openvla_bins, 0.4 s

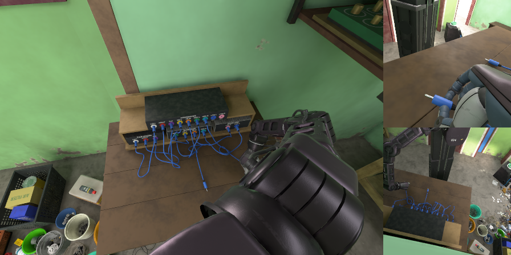R 263 197 741, 32 80 51, -81 51 -30, 2, tips 15 28 90, 16 48 91, 6 37 53, -8 34 48, -18 34 43. Base. Head -41 54. Camera 745, 0 -59 -81

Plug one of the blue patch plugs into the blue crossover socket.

97 90 120 147 202 172 0 128 128 128 128 128 128 128 128 128 128 129 128 128 129 127 128 128 128 128 128
